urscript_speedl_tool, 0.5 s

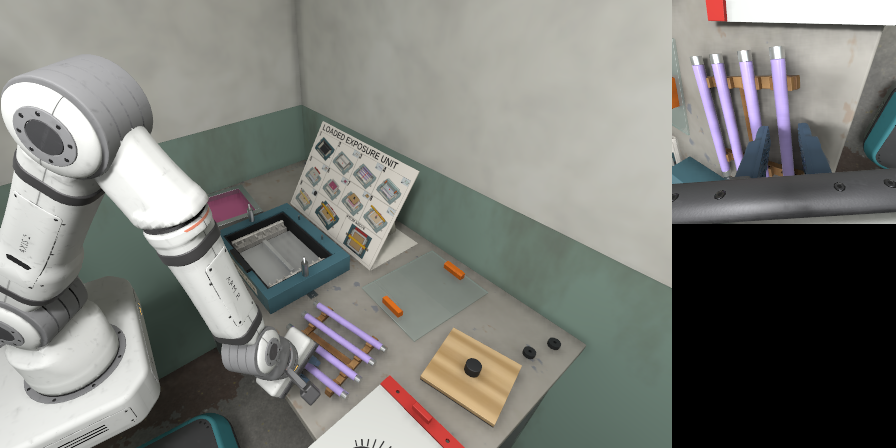R -63 684 412, 31 87 37, -56 49 -67, 28. Base. Camera 735, -1 61 79, 100 1 0

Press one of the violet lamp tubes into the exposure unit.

speedl(in_tool([-0.036, -0.003, 0.051, 0.00, 0.00, 0.00]), a=5)
rq_move(189)
set_base([0.000, 0.000, 0.000])
